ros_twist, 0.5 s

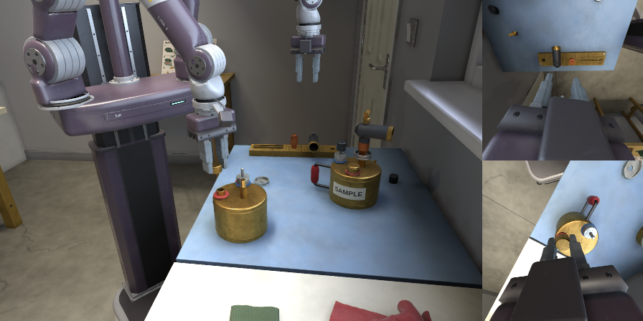R 402 25 163, -1 0 -100, 3 100 0, 28. L 268 458 271, 1 -1 -100, -85 -52 0, 39. Base. Camera 997 -321 486, -74 52 -42, 59 80 -5

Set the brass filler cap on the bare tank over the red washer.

right_twist: {linear: {x: 0.017, y: -0.011, z: -0.027}, angular: {x: 0.01, y: -0.01, z: 0.02}}
right_gripper: {position: 0.000}
left_twist: {linear: {x: 0.000, y: 0.000, z: 0.000}, angular: {x: 0.00, y: 0.00, z: 0.00}}
left_gripper: {position: 0.039}
cmd_vel: {linear: {x: 0.000, y: 0.000}, angular: {z: 0.000}}
